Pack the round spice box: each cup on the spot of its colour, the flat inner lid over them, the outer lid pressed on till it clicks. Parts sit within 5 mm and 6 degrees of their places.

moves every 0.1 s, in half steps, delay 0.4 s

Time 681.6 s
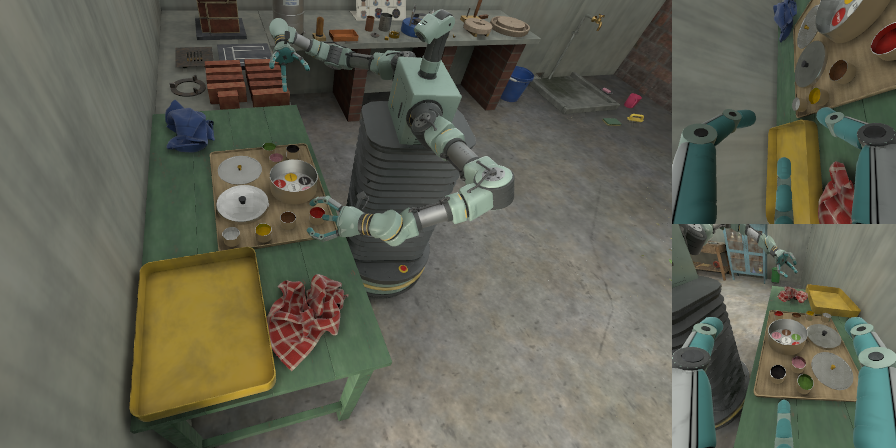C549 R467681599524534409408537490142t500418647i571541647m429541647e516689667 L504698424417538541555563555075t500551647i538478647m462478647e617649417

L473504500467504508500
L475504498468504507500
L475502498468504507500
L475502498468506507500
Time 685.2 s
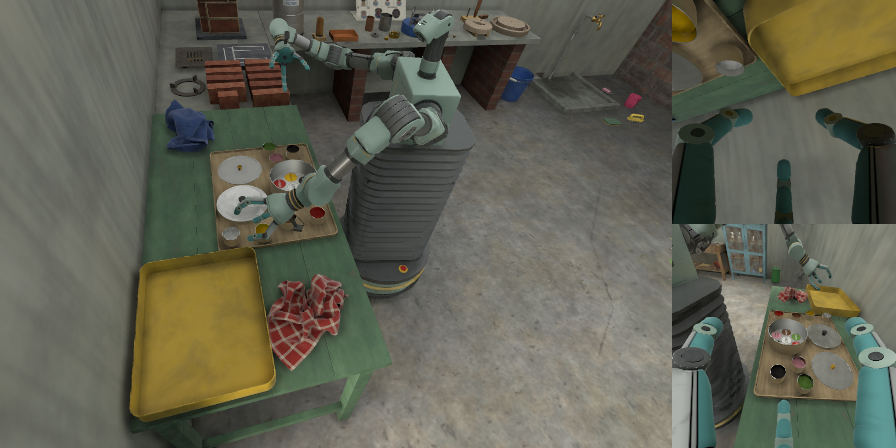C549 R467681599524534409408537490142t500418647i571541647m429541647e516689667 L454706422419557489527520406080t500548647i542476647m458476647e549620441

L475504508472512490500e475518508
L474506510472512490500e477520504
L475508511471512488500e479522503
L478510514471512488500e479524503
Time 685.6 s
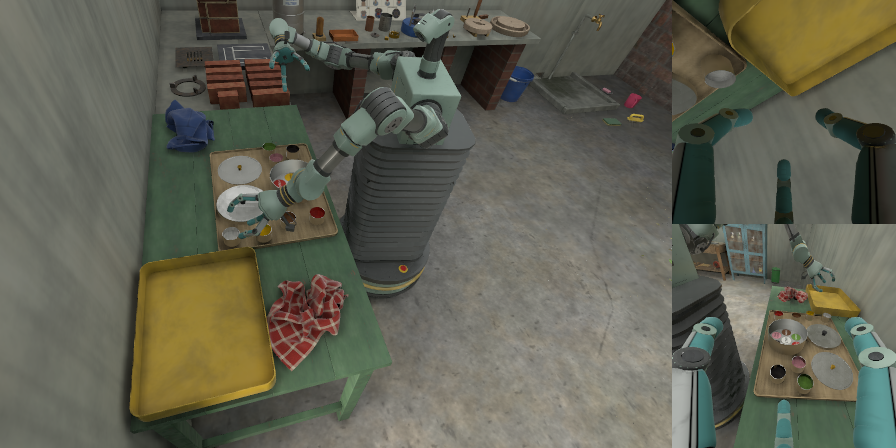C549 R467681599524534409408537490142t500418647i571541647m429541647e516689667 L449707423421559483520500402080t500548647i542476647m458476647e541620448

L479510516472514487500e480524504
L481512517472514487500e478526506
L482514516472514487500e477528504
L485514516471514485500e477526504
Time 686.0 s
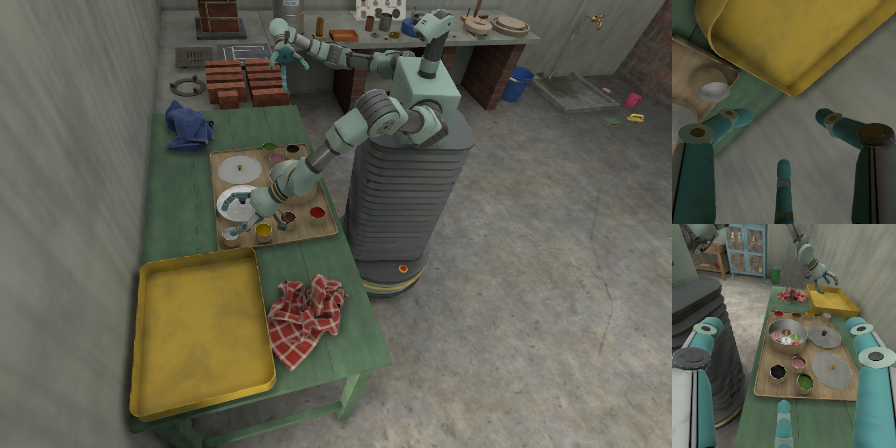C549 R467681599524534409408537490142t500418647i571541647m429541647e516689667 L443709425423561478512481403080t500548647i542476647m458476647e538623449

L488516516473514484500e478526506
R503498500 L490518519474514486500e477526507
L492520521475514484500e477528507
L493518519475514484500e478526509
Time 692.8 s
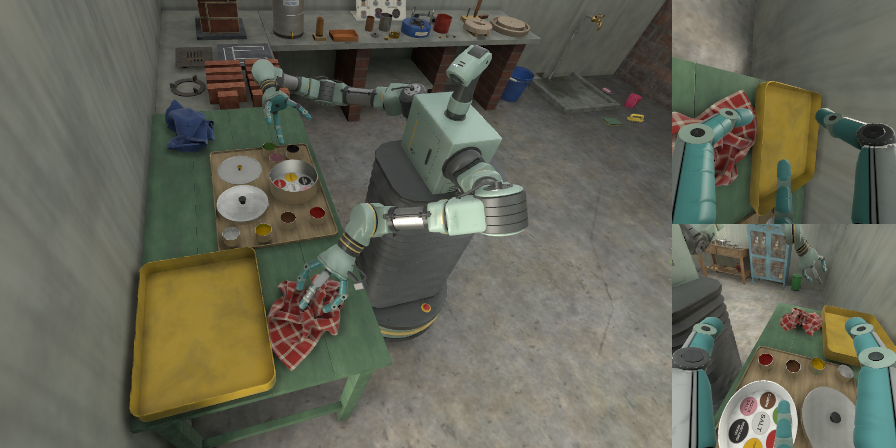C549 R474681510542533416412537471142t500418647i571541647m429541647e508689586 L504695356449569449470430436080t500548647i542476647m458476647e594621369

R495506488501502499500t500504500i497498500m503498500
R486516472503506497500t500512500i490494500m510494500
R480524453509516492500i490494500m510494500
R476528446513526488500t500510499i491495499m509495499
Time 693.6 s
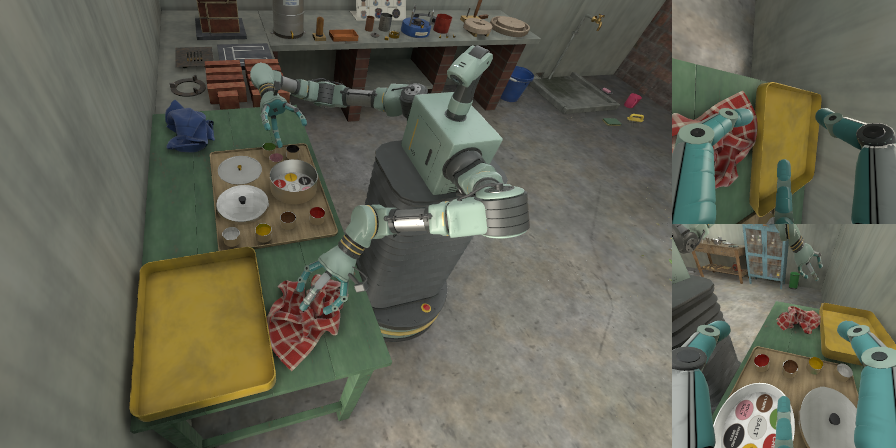C549 R472684504539535415412540475127t500428647i562536647m438536647e507690583 L504696355449569449470430435080t500548647i542476647m458476647e594621368

R476526449514538480500t500508500i491495500m509495500
R476526449514538480500t500508500i496498500m504498500
R476528449511538479500t500509500i497498500m503498500
R475526450511538479500t500509500i498499500m502499500
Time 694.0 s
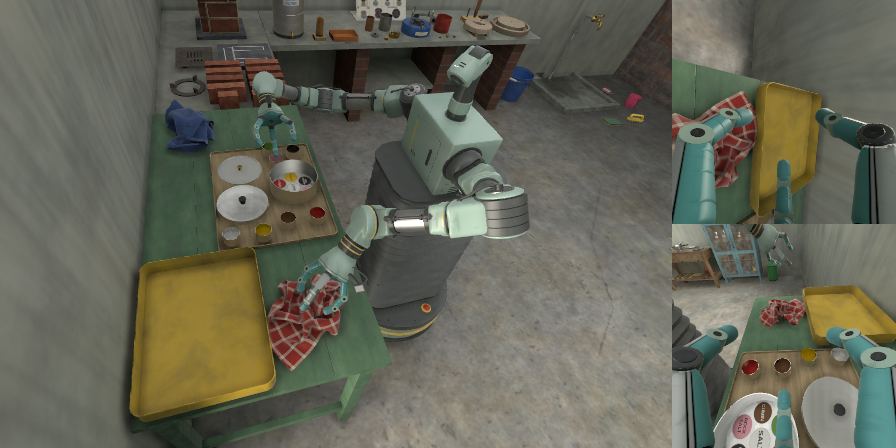C549 R467689495527539412414550496108t500435647i553531647m447531647e507695579 L504696355449569449470430435080t500548647i542476647m458476647e594621368

R475528450508538479500t500504500i489493499m511493499
R473528452508538479500t500499500i499499500m501499500e494518454
R473530452508538479500t500507499i493496499m507496499
R472528453508538479500t500502500i504503500m496503500
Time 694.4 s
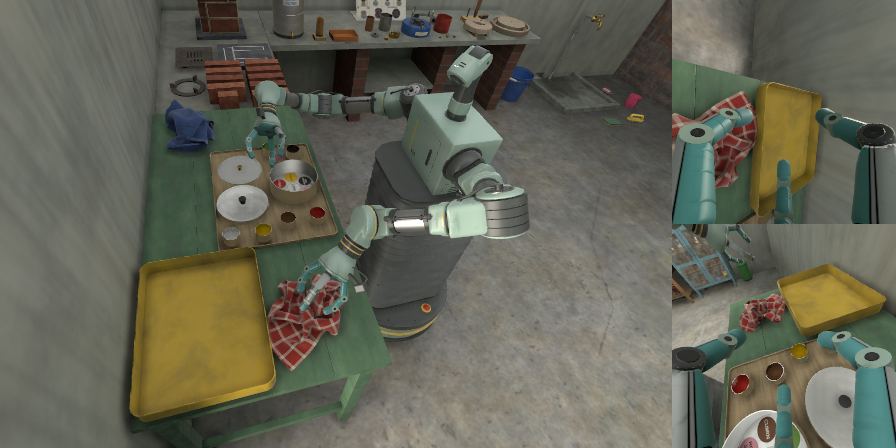C549 R460695484508546412425561525088t500446647i544525647m456525647e506698574 L504696355449569449470430435080t500548647i542476647m458476647e594621368

R475530453506538479500
R473528454506538479500
R473530454506540479500
R472528456504540480500i501500500m499500500
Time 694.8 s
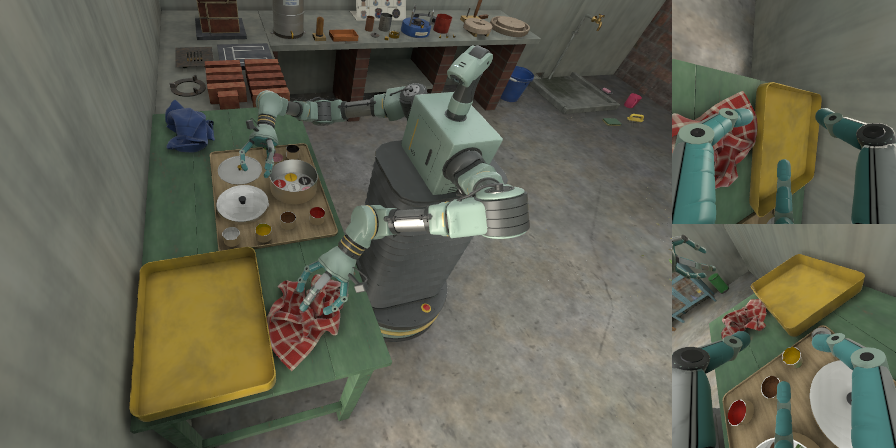C549 R455701475495551414440568543077t500449647i538522647m462522647e505702567 L504696355449569449470430435080t500548647i542476647m458476647e594621368

R473530457503540479500
R474532459503540479500
R473532460501540480500
R473534460501540480500
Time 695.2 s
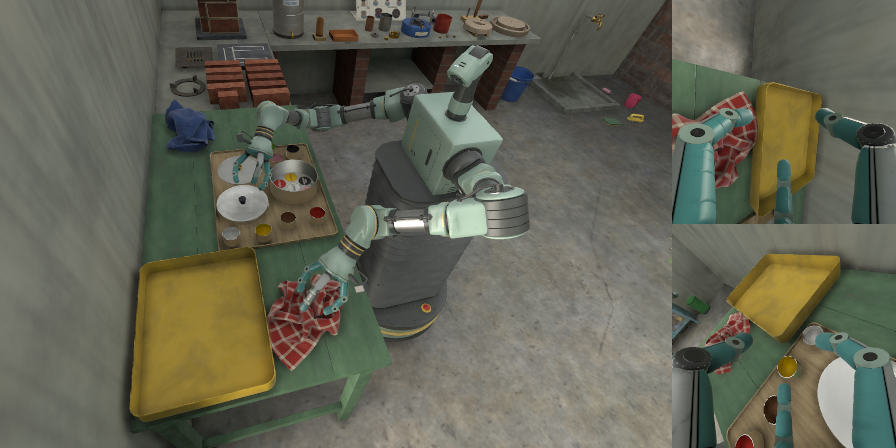C549 R449707466482556419463572558080t500452647i541524646m459524646e504703559 L504696355449569449470430435080t500548647i542476647m458476647e594621368

R474534462498540480500
R474534462498540480500e501494441
R474536464498540480500e496482447
R474536467498540483500e494476451
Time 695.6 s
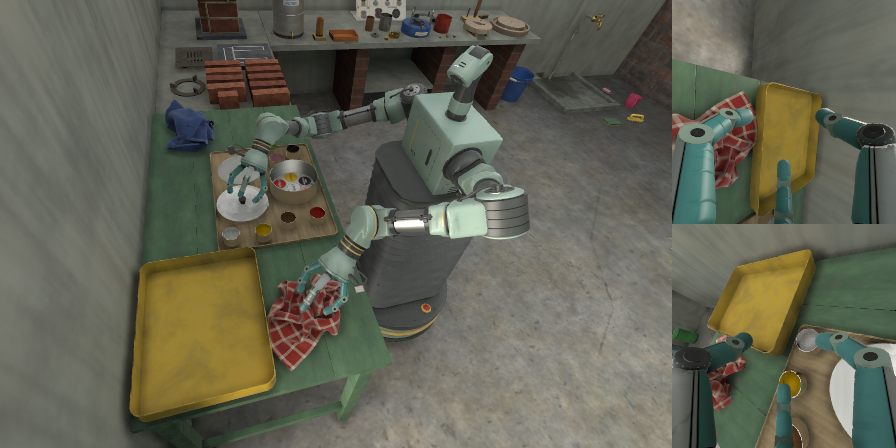C549 R442714457469562428493574566080t500452647i542524646m458524646e504704549 L504696355449569449470430435080t500548647i542476647m458476647e594621368

R476538470498540483500e496474450
R478540472495538483500e497474449
R479544473497532484500e502476445
R483546478496524490500e506486449
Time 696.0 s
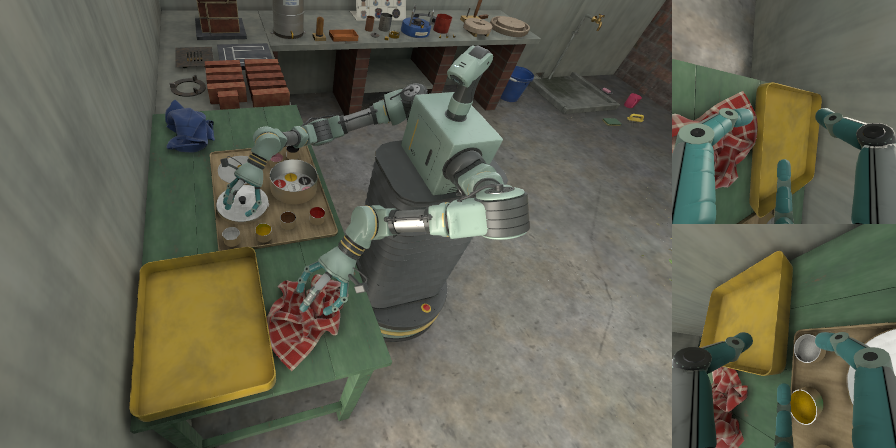C549 R437722449460566437520574564080t500452647i542524646m458524646e504703538 L504696355449569449470430435080t500548647i542476647m458476647e594621368

R491536487499514496500e507494462
R496524496e504496480
R501510501e501498489
hold
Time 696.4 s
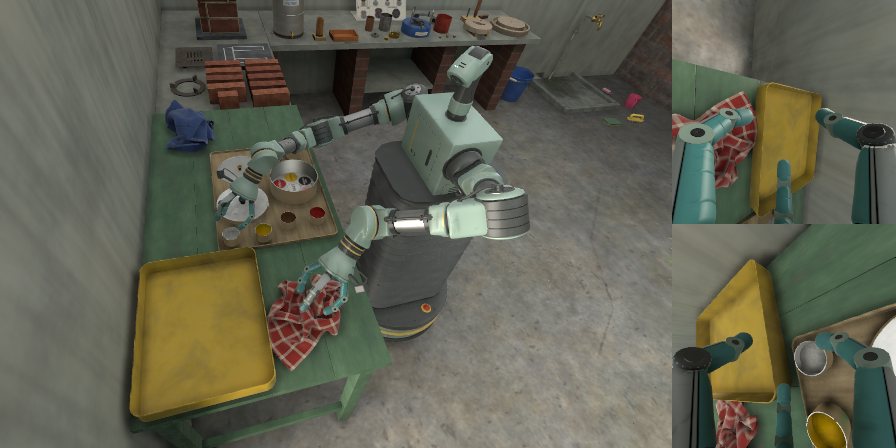C549 R431730443453570446543571555080t500452647i542524646m458524646e503699530 L504696355449569449470430435080t500548647i542476647m458476647e594621368

hold
hold
hold
hold
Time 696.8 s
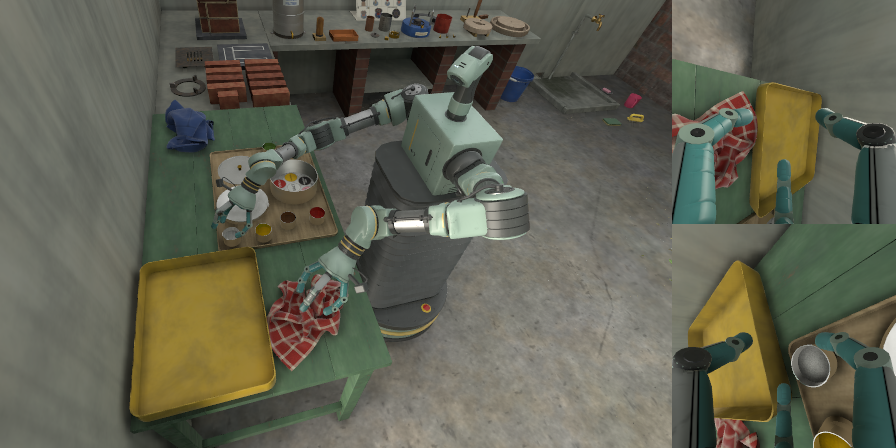C549 R430736441451571449548571552080t500452647i542524646m458524646e504698526 L504696355449569449470430435080t500548647i542476647m458476647e594621368

hold
R504496502
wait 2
R503496503
hold
Rt500510500
Rt500517502
Rt500520500
Rt500529492
Rt500533483
Rt500530482
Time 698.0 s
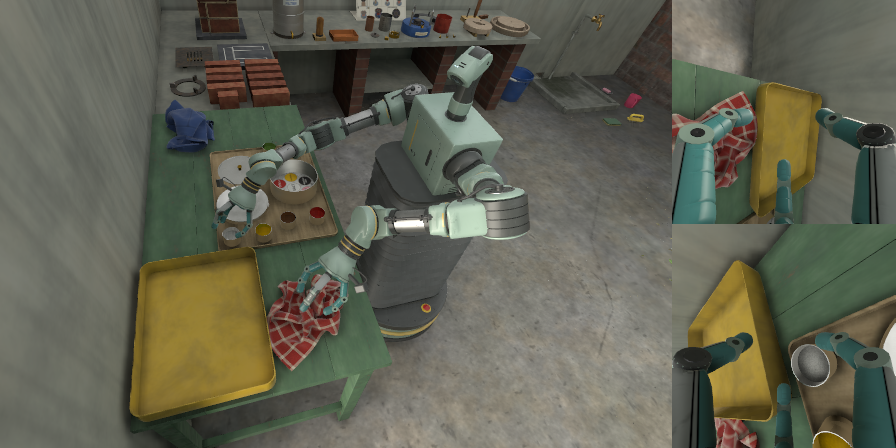C549 R430736441451571449548571552079t500454647i542524646m458524646e504698526 L504696355449569449470430435080t500548647i542476647m458476647e594621368

Rt500524483
Rt500519486
Rt500516487
Rt500515486
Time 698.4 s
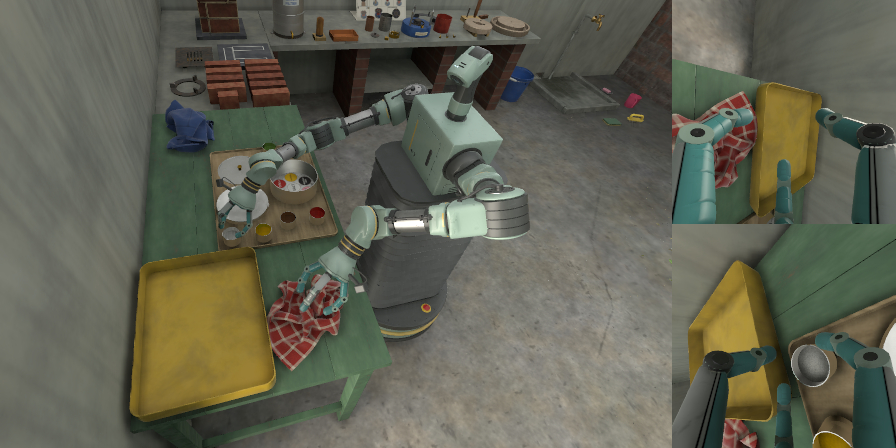C549 R430736441451571449548571552056t500488640i542524646m458524646e504698526 L504696355449569449470430435080t500548647i542476647m458476647e594621368

Rt500512482
hold
hold
R505508503499500499500t500500494
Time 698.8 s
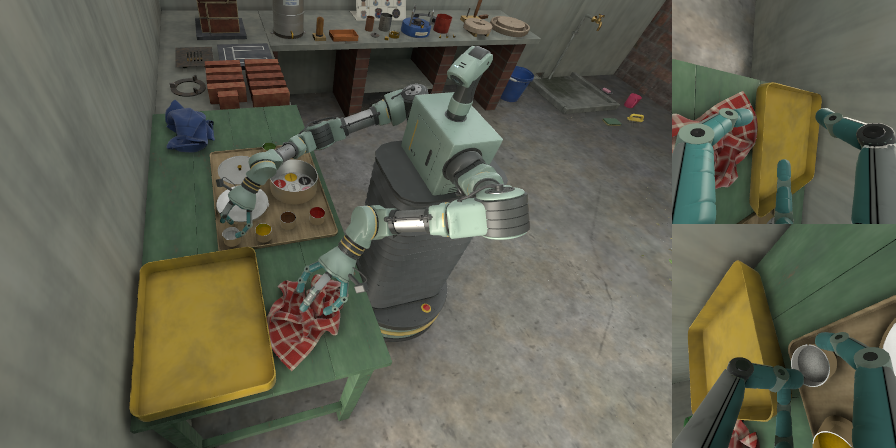C549 R430736441451571449548571552059t500516620i542524646m458524646e504698526 L504696355449569449470430435080t500548647i542476647m458476647e594621368

R507522502
R505534503
R504536502
R503528503
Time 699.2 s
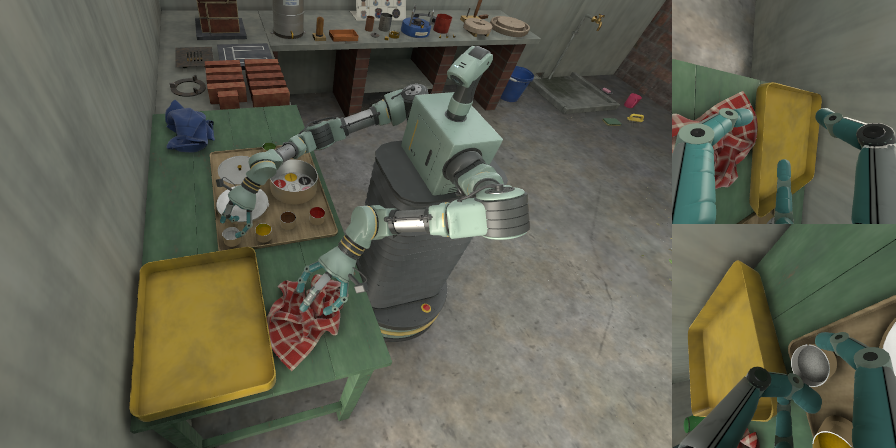C549 R430736441451571449548571552067t500528603i542524646m458524646e504698526 L504696355449569449470430435080t500548647i542476647m458476647e594621368

R503520503
Rt500500501
hold
Rt500501502
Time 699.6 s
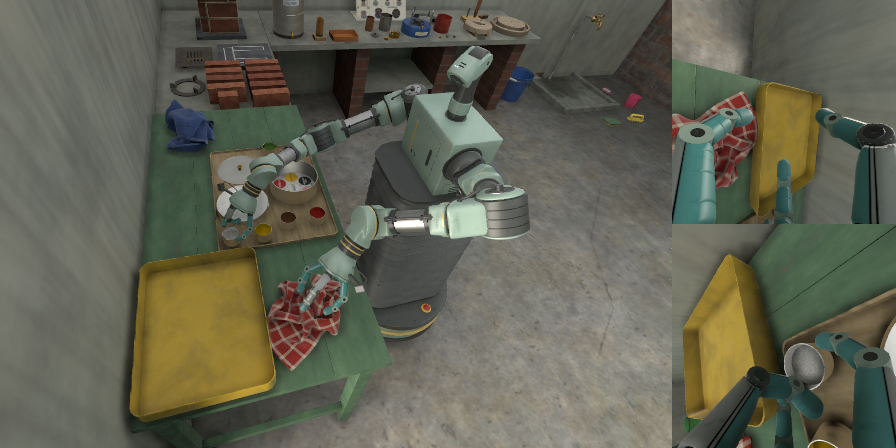C549 R430742441452571448549571552066t500527599i542524646m458524646e505701525 L504696355449569449470430435080t500548647i542476647m458476647e594621368

hold
Rt500501502
Ri493496500m507496500
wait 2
Ri497498500m503498500
Ri497499500m503498500
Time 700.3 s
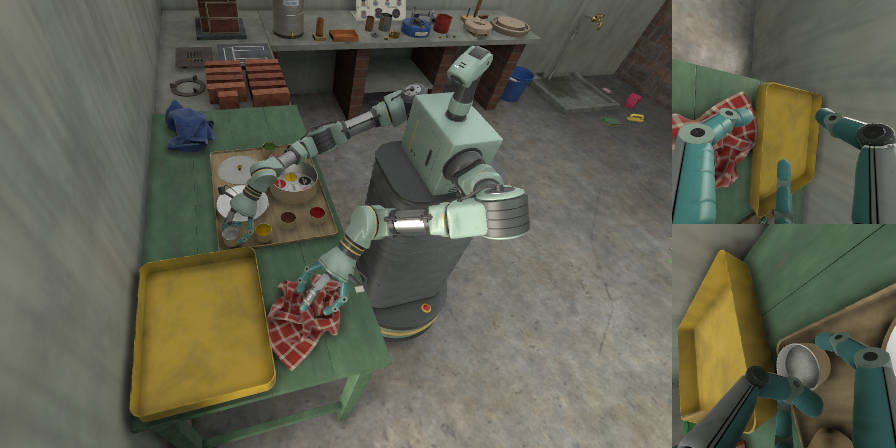C549 R430745441452571448549571552067t500528601i542524646m458524646e506702525 L504696355449569449470430435080t500548647i542476647m458476647e594621368

Ri496498500m505498500
Ri495498500m506498500
Ri494497500m507498500
Ri492498499m507498499
Rm508498498
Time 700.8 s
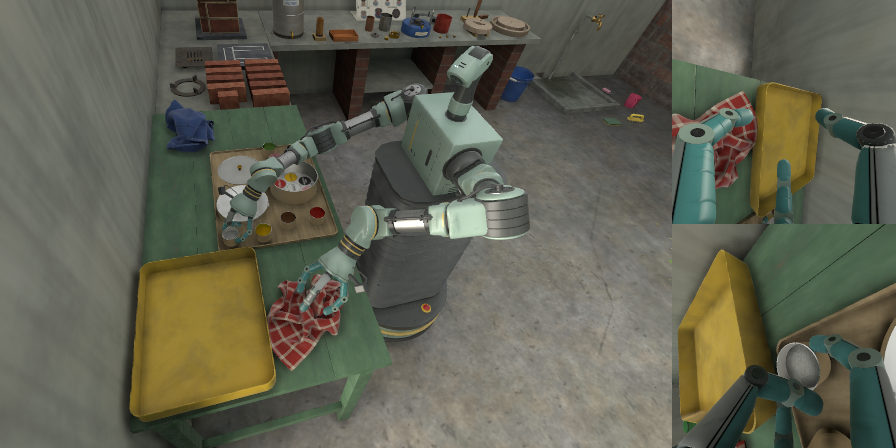C549 R430745441452571448549571552058t500529602i536520647m464520647e506702525 L504696355449569449470430435080t500548647i542476647m458476647e594621368

hold
hold
R508480509
R514464519500498500500
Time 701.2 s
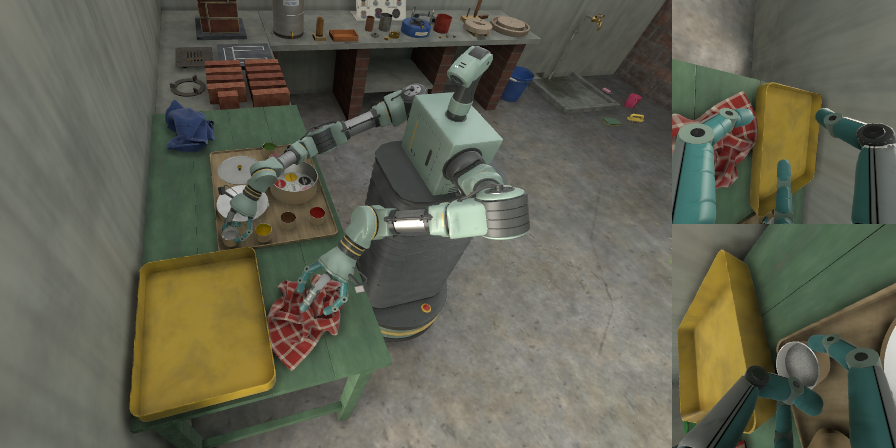C549 R430745441452571448549571552056t500529602i535519647m465519647e506702525 L504696355449569449470430435080t500548647i542476647m458476647e594621368

R528444544500490500500
R544436568500480500500
R557438588500474500500
R566446596499470499500
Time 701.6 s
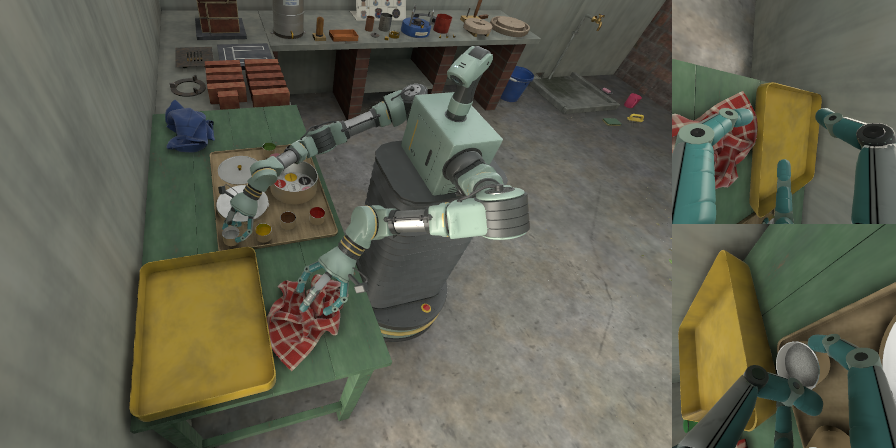C549 R431743442452571448549571552056t500529602i535519647m466519647e506702525 L504696355449569449470430435080t500548647i542476647m458476647e594621368

R569456599499470499500
R569460599500470500500
R569466602500470500500
R570470603499468499500
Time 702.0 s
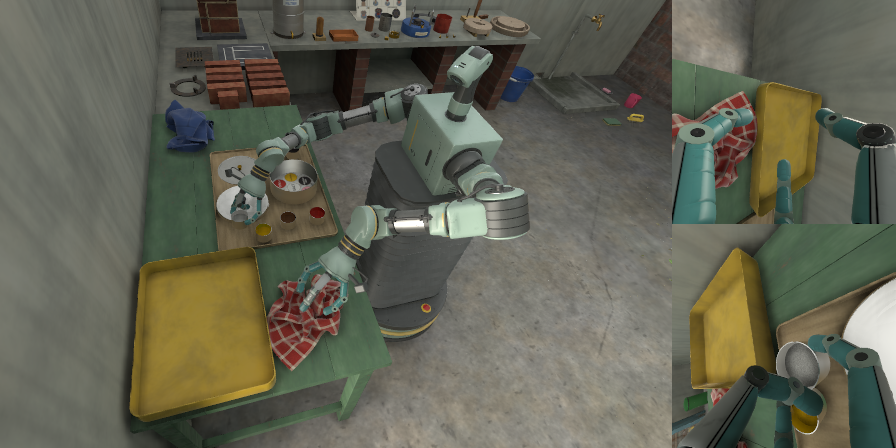C549 R438734452457571444543571556056t500529602i535519647m466519647e503701543 L504696355449569449470430435080t500548647i542476647m458476647e594621368

R570474603499468499500
R570474603499470499500
R570478603500470500500
R569482605500470500500
